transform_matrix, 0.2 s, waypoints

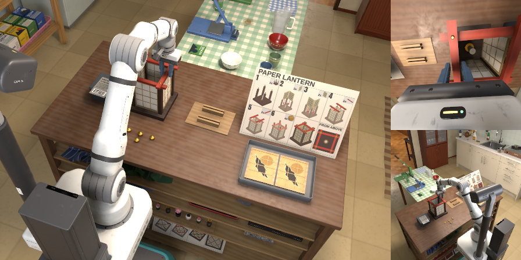R 660 24 208, 0 0 -100, 2 100 0, 27. Base. Camera -476 -407 1282, 63 16 -76, 31 -95 6
matrix: -1.000 0.021 0.000 0.660 0.021 1.000 0.002 0.024 0.000 0.002 -1.000 0.208; gripper: 0.027
base: 0.000 0.000 0.000

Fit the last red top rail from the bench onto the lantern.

matrix: -1.000 0.021 0.000 0.660 0.021 1.000 0.003 0.024 0.000 0.003 -1.000 0.208; gripper: 0.040
